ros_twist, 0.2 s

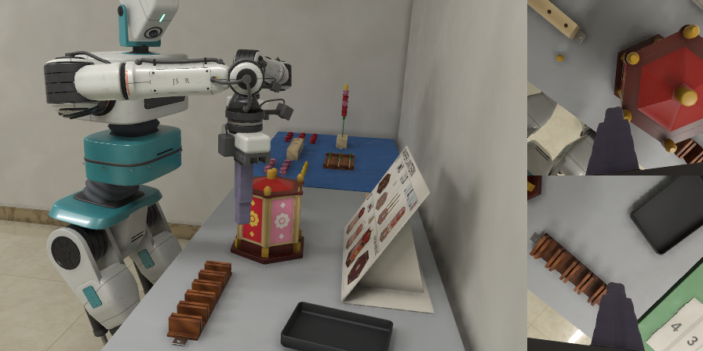R 530 -363 220, 0 0 -100, 70 -71 0, 0. L 371 26 220, 0 0 -100, 85 -52 0, 0. Base. Camera 869 -1168 559, -34 90 -28, 93 36 3

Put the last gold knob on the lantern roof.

right_twist: {linear: {x: 0.000, y: 0.000, z: 0.000}, angular: {x: 0.00, y: 0.00, z: 0.00}}
right_gripper: {position: 0.000}
left_twist: {linear: {x: -0.070, y: 0.175, z: -0.082}, angular: {x: 0.00, y: 0.00, z: 0.00}}
left_gripper: {position: 0.032}
cmd_vel: {linear: {x: 0.000, y: 0.000}, angular: {z: 0.00}}
